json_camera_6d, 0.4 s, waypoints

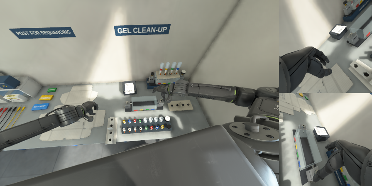R 135 22 647, 0 56 83, -66 -63 42, 81, tips 13 -11 103, 20 89 104, 5 90 105, -9 33 56, -18 33 50. L -279 114 584, 0 56 83, -6 83 -56, 18, tips 13 -24 105, 20 -54 105, 5 -54 105, -8 -34 55, -18 -33 50. Base. Head -14 56. Camera 1530, 0 -56 -83
{"right": {"position": [0.135, 0.022, 0.647], "rotation": [-0.754, 0.545, -0.366, -0.656, -0.626, 0.421], "gripper": 0.081, "thumb": [0.013, -0.011, 0.103], "index": [0.020, 0.089, 0.104], "middle": [0.005, 0.090, 0.105], "ring": [-0.009, 0.033, 0.056], "little": [-0.018, 0.033, 0.050]}, "left": {"position": [-0.279, 0.114, 0.584], "rotation": [0.998, 0.048, -0.038, -0.061, 0.828, -0.558], "gripper": 0.018, "thumb": [0.013, -0.024, 0.105], "index": [0.020, -0.054, 0.105], "middle": [0.005, -0.054, 0.105], "ring": [-0.008, -0.034, 0.055], "little": [-0.018, -0.033, 0.050]}, "base": [0.000, 0.000, 0.000], "head": [-0.244, 0.978]}

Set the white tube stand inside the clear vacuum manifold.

{"right": {"position": [0.135, 0.022, 0.647], "rotation": [-0.754, 0.546, -0.365, -0.656, -0.627, 0.420], "gripper": 0.081, "thumb": [0.013, -0.010, 0.103], "index": [0.019, 0.089, 0.104], "middle": [0.005, 0.090, 0.105], "ring": [-0.009, 0.033, 0.056], "little": [-0.018, 0.033, 0.051]}, "left": {"position": [-0.211, 0.218, 0.617], "rotation": [0.998, -0.058, 0.035, 0.067, 0.830, -0.554], "gripper": 0.018, "thumb": [0.013, -0.024, 0.105], "index": [0.020, -0.054, 0.105], "middle": [0.005, -0.054, 0.105], "ring": [-0.008, -0.034, 0.055], "little": [-0.018, -0.033, 0.050]}, "base": [0.000, 0.000, 0.000], "head": [-0.244, 0.978]}
